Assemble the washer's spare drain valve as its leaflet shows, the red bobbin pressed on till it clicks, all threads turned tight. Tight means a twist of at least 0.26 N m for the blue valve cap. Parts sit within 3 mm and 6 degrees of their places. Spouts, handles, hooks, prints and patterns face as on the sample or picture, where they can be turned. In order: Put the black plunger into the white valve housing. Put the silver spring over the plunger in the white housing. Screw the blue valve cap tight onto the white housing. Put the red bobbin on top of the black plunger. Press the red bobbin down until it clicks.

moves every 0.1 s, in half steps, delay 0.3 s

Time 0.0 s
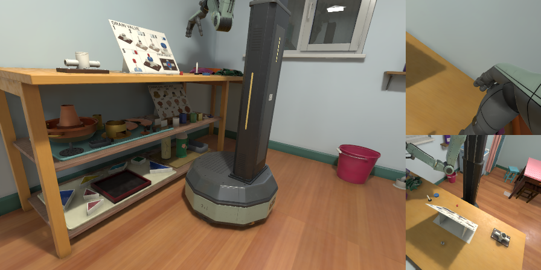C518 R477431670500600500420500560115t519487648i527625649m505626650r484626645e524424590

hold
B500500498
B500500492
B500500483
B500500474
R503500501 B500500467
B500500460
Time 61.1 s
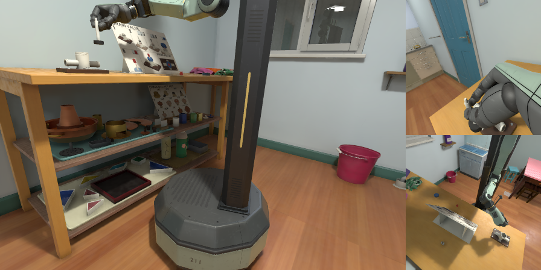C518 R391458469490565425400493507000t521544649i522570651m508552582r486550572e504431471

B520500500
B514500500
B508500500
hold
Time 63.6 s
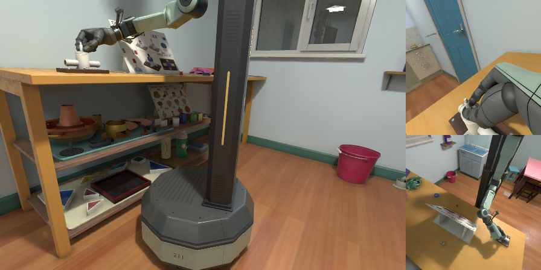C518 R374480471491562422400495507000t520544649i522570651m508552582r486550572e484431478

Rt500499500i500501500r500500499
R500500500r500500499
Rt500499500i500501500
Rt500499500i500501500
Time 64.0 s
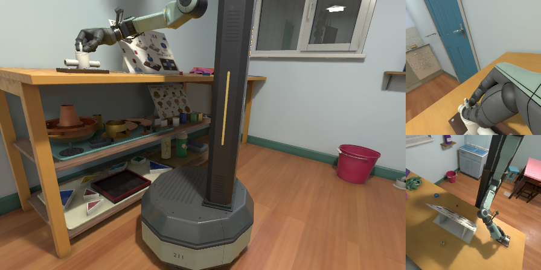C518 R374480471491562422400495507000t520543649i522571651m508553582r486550572e484431478

Rt501497500i500503500
Rt500493500i499506500m500500502r500499503
Rt500491500i499508499m500499504r500499505
Rt499489500i499509499m500500506r500499506
R500498500t498488500i499506499m500499504
R502494499t497488500i499503500m500500503r500500503
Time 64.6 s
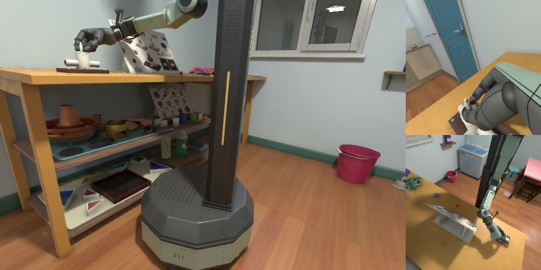C518 R374480471491562422400495508005t521539649i521575651m508552583r486549574e483431478

R500484500t498496500
R500472500t500502500m499501502
R500456500
R500442500
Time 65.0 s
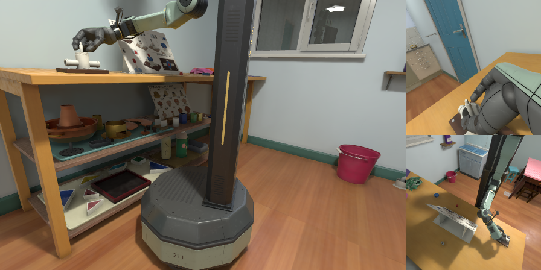C518 R374479471491562422400495507021t519527648i520582650m508552588r486549579e484431478

R500442500
R502452499
R499472498
hold
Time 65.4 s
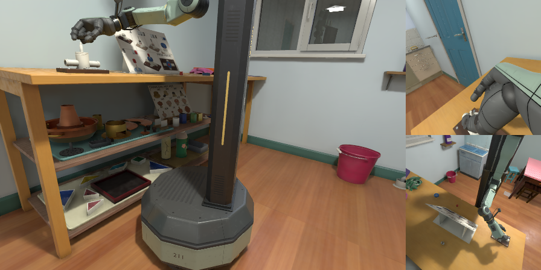C518 R374468471491562422400495508019t519529649i520583650m508552590r486549579e485431477

R500500500
hold
hold
Rt500496501i500506501m500500505
Rt500483502i502517502m499506526
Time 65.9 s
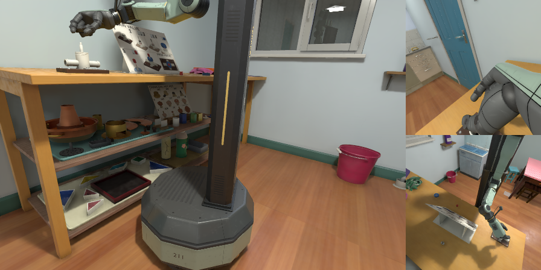C518 R374463471491562422400495508019t519530649i520583650m508552590r486549579e485431477

Rt500470501i505531501m498533551
Rt500466499i508533498m498563551
Rt500474497i507520498m501559530
Ri506511498m503540508
Rm502518500
